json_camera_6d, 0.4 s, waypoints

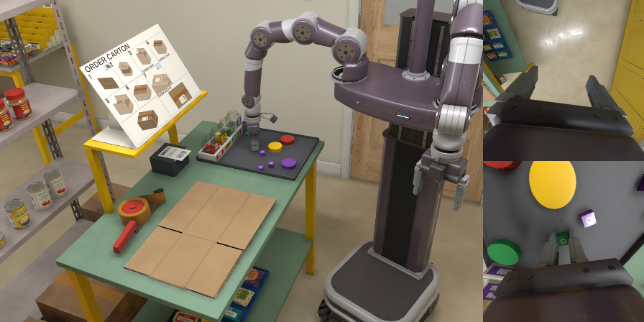R 58 -65 1985, 9 83 55, -1 56 -83, 23. L 499 90 1192, 8 83 56, 72 34 -61, 94. Base. Camera 1080, -8 -83 -56
{"right": {"position": [0.058, -0.065, 1.985], "rotation": [0.996, -0.066, -0.059, -0.013, 0.555, -0.832], "gripper": 0.023}, "left": {"position": [0.499, 0.090, 1.192], "rotation": [0.693, -0.447, 0.565, 0.717, 0.341, -0.608], "gripper": 0.094}, "base": [0.000, 0.000, 0.000]}

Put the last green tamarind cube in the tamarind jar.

{"right": {"position": [0.057, -0.069, 1.982], "rotation": [0.996, -0.060, -0.073, -0.028, 0.556, -0.831], "gripper": 0.000}, "left": {"position": [0.499, 0.090, 1.192], "rotation": [0.693, -0.447, 0.565, 0.717, 0.343, -0.607], "gripper": 0.094}, "base": [0.000, 0.000, -0.001]}
